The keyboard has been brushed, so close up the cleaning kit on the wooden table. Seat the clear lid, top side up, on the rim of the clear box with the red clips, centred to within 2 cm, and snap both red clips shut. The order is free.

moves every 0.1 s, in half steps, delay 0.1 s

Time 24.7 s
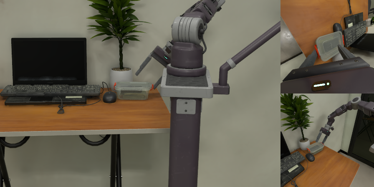C515 R506623744438579501421438501084e567533698

R491486499
hold
hold
hold
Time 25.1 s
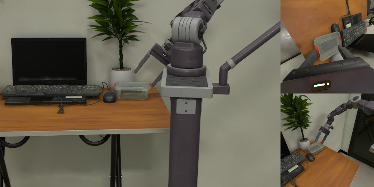C515 R504621744438579501421438501084e567531698

R507496500
R513488499500500500526
R521456489
R524426477
R520414456
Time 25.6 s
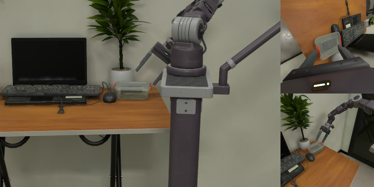C515 R507617743438579501421438501084e569528696

R512424444
R504452455
hold
hold
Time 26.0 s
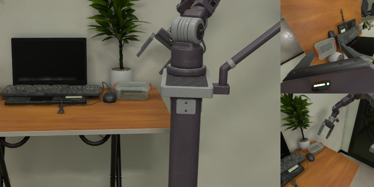C515 R510603734439579502421439501110e573513688

hold
R500500500
hold
hold
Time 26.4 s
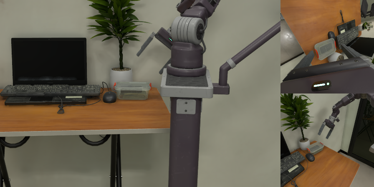C515 R510603734438579501421438501110e573513688

hold
hold
hold
hold
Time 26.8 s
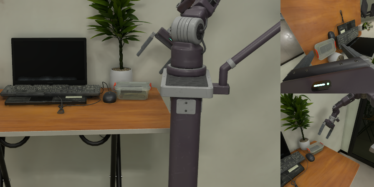C515 R510603734438579501421438501110e573513688

hold
hold
hold
hold
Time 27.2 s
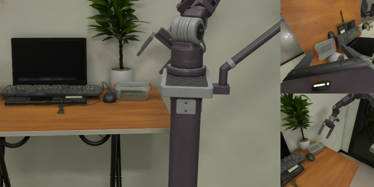C515 R510603734438579501421438501110e573513688

done
